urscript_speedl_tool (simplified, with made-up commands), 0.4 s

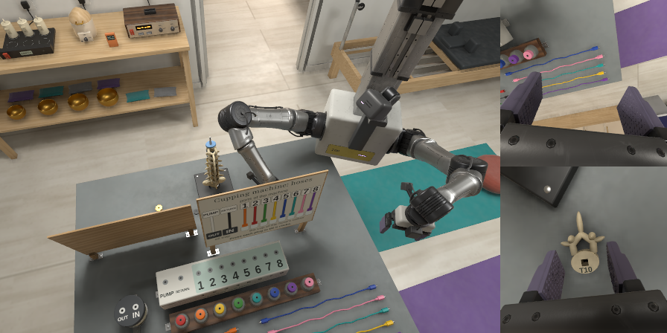R 82 1217 625, -42 87 27, 55 0 84, 54. L 502 865 347, 0 100 0, 98 0 -20, 94. Base. Camera 1258, 5 84 54, 100 -5 0

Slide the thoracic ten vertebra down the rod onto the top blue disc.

right: speedl(in_tool([-0.009, 0.000, 0.033, 0.00, 0.00, 0.00]), a=5)
right: rq_move(108)
left: speedl(in_tool([0.000, 0.000, 0.000, 0.00, 0.00, 0.00]), a=5)
left: rq_move(0)
set_base([0.000, 0.000, 0.000])
